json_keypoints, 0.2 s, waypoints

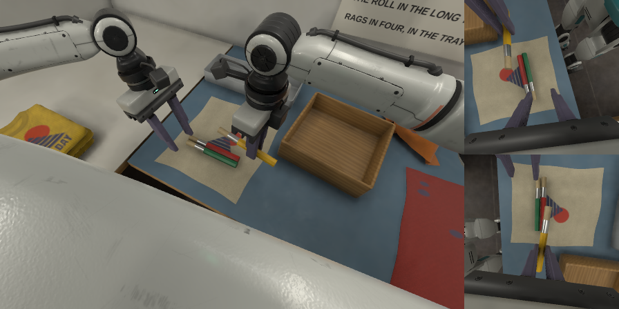R 407 78 93, 1 1 -100, 97 -22 0, 17. L 380 269 77, -2 -26 -97, -98 20 -3, 49. Base. Head 22 58. Camera 134 25 509, 49 20 -85, 37 -93 0
{"right": {"points": [406.5, 77.3, 212.6, 389.2, 82.4, 92.5, 425.0, 74.1, 92.6]}, "left": {"points": [382.7, 300.1, 192.7, 346.2, 276.4, 75.7, 413.2, 262.4, 77.7]}, "base": [0.0, 0.0, 0.000], "head": [0.384, 1.013]}

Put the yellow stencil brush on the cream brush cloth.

{"right": {"points": [406.1, 77.3, 212.8, 390.3, 82.3, 92.7, 423.4, 74.5, 92.9]}, "left": {"points": [383.3, 301.3, 192.7, 346.1, 276.9, 76.1, 413.3, 263.6, 77.5]}, "base": [0.0, 0.0, 0.104]}
